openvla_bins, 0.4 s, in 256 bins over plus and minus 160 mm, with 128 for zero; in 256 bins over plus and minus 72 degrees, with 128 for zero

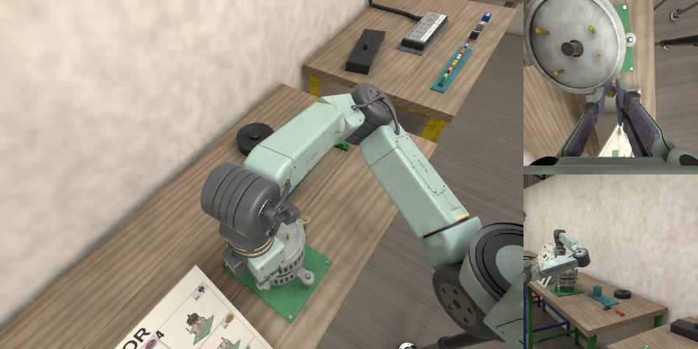R 1 175 521, 10 60 80, 63 58 -51, 16. Base. Camera 700, -10 -60 -79

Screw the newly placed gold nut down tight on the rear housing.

128 127 129 131 146 152 0 128 128 128
